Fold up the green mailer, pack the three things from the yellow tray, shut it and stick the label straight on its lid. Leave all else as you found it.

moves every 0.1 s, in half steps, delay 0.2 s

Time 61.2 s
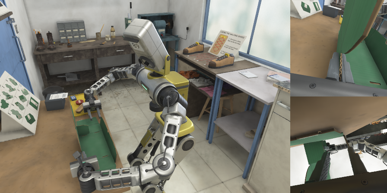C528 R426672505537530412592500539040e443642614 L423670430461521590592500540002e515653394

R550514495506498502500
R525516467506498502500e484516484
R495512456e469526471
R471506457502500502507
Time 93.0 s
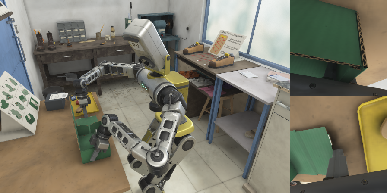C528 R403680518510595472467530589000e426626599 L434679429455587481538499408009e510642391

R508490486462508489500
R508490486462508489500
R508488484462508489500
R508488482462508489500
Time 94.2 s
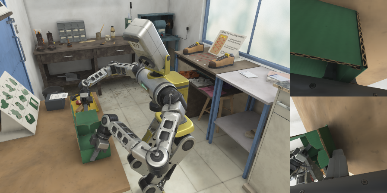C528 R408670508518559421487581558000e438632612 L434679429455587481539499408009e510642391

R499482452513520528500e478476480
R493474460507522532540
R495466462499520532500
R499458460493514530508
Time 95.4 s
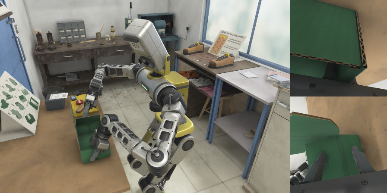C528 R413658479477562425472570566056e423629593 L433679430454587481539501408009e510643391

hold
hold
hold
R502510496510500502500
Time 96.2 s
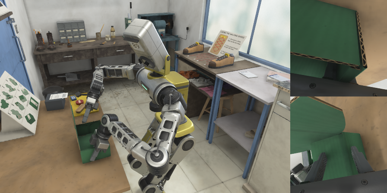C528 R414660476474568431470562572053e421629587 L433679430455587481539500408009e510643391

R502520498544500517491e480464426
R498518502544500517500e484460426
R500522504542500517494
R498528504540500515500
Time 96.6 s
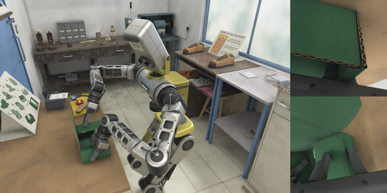C528 R415663475465581454463534587040e416623573 L433679430455587481539500408009e510643391

R500534504534500513500
R498542504524500510500
R498546504516500506500
R498542502
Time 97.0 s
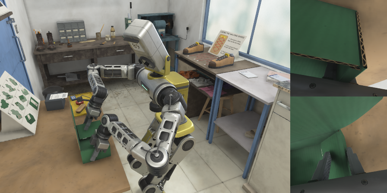C528 R415668476455586476461505592034e415617558 L434679430455587481539500408009e509643391

R500532502502500500488
R496518506
R496504508500500500479
R496502510
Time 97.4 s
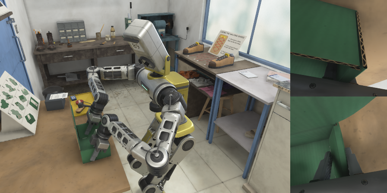C528 R414676476454586480461501592027e415620555 L434679430455587481539500408009e509643391

R496500510504500500490
R496500508504500500490
R496498504504500500492
R498498504502500502492
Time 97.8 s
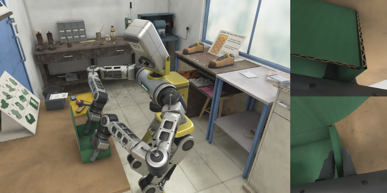C528 R414675478454587480461501592016e415620557 L434679430455587481539500408009e509643391

R500500500500500500495
R500500498500500500495
hold
hold
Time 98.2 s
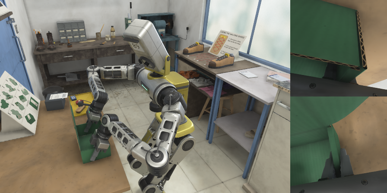C528 R413675479454587480461500592009e415620557 L433679430455587481539500408009e510643391

R500510498500500500508
R500520498
R500532500
R500540500
R500546500
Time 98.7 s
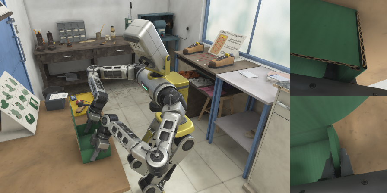C528 R413676478453586481461500592010e415620557 L434679430455587481539500408009e509643391

R500542500
R500540500
R500540500
R498540500
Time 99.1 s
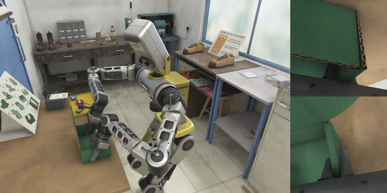C528 R414679478454587481461500592010e415622556 L434679430455587481539500408009e509643391

hold
hold
hold
hold
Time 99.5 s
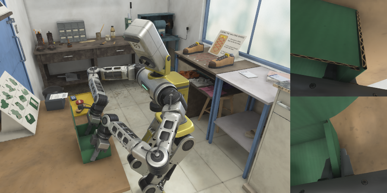C528 R414679479455587481461500592010e415622556 L434679430455587481539500408009e509643391

R498520500 L498504502
R494506500 L496504502
R478500506 L480504508500500502500
R454498513 L458502515
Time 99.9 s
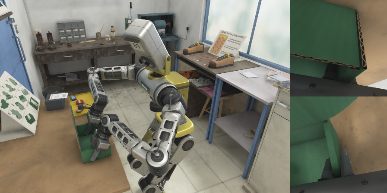C528 R414679479455588481461500592010e415622556 L434679430455587481539500408009e510643391

R428500521 L430502523
R413500526 L415502528
R417500526 L419502528
R432500521 L434502523
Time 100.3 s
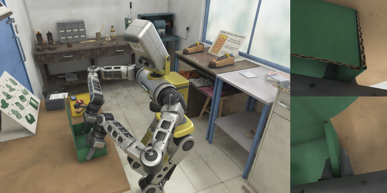C528 R406679481455587481461500592010e415621562 L426679432455587481539500408009e502644394

R456500513 L456502515
R474502507 L474502509
R488502502
hold
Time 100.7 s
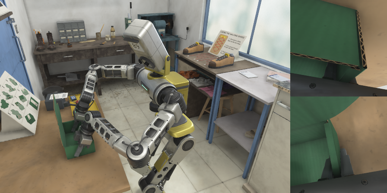C528 R392679486455587481461500592010e415621568 L412679437455587481540500408009e491644402

hold
R498502500500500502514 L500504502498500500514
R498502500500500502509 L500504502498500500509
hold
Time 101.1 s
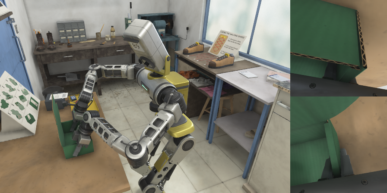C528 R390679486455587481461500592010e416621568 L411679437455587481540500408009e490644402

R498504500 L500504500500500502500
R500494500500500498506 L500494500500500500505
R502476500502500496500 L502478500502500498500
R506450504504504488508 L506454500506498490506
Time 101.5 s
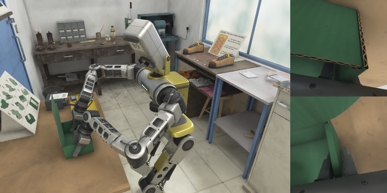C528 R390679486454587481461500592019e416621568 L410679438454587480540500408018e489644402

R514430510509506474500 L516434500510494480500
R518426520513514460511 L526428497515482472503
R521434530515526450500 L538434487521466468500e482444500
R519444542513536450513 L546442481525454467500e494430490
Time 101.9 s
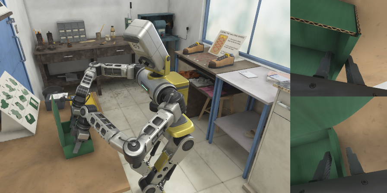C528 R392667488466593486464500593043e416614567 L413668438464592484543501410032e485637403

R513454556509542458500 L550446477525448467500e508426482
R502470574505544472516 L543450475525446471504e512428482
R488486594504546486500 L527456471528446475500
R480496608502542496505 L507464468530446483500
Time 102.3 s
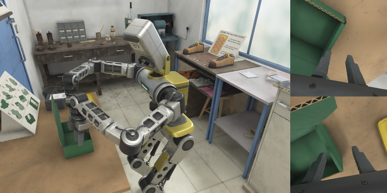C528 R395657496494600498486501599057e416610566 L421657434488599492567503426032e485625401

R474502615500536500500 L487472462532444489500
R470508619500528500500 L475478457534442493500
R466514621500524500500e536506585 L469480457534442495500e518456488
R467516623502522500500 L469480457532442497500
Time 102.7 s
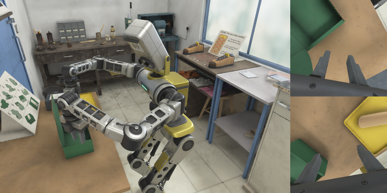C528 R391655518500600500517500599078e419611583 L423649427500599512591505460036e487619399

R467514623502520500500 L469474453530442499500
R466514621500520500500 L469480457532444497500
R466514617500520500500 L469480457530446495500
R474512599502516500500 L475482465526454497500
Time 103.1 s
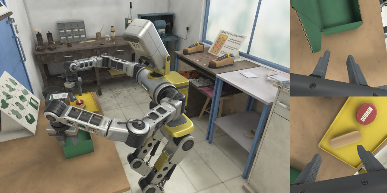C528 R383658547500600500535500594078e430614604 L416643417491592537599506508036e490614397

R481508570502512500500 L481486474518468500500
R487504540 L490492484510482500500
R494502518 L494496492504492500500
L498500498
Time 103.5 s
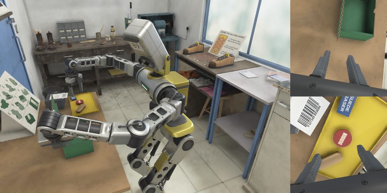C528 R379660564500600500544500590078e434615609 L412640410481586548593501536036e490615397

hold
hold
R500510500
R502524502500500500503
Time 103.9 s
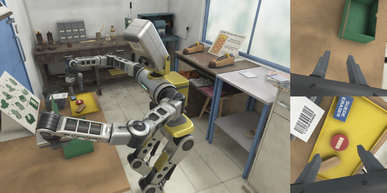C528 R378660567500600500545500589078e435616610 L411640410479585549592500540036e490615397

R504544504
R504560504
R502566502
R502566502
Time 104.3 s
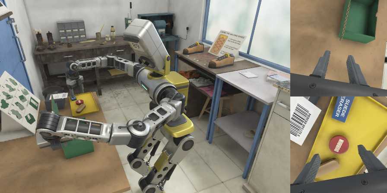C528 R378667567500600500545500589081e435617611 L411640410479585549592500539036e490615397

R502552500
R500536500
R500518500
hold
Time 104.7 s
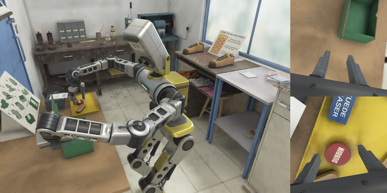C528 R379679568500600500545500589081e436620612 L411640410479585549592500539036e490615397

hold
R500500500500500500465
hold
hold
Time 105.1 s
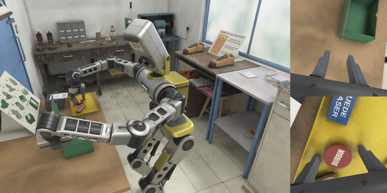C528 R379681568500600500545500589081e436621611 L411640410479585549592500539036e490615397

hold
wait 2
R500478500e500488502
R500454496e500484500
R504432480e494482492
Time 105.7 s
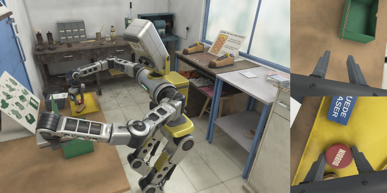C528 R379681568500600500545500589054e436621611 L411640410479585549592500539036e490615397

R511426456500498500500e486482484
R518436420e473480469
R526456389500496500500e461480451
R529468373
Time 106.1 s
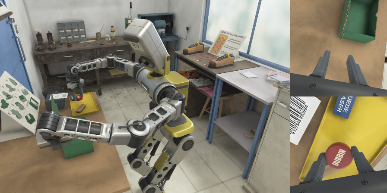C528 R380668563500600500545500589054e434617610 L411640410479585549592500539036e490614397

R531470369500496498500
R531470369
R531472369498496500500
R533476369
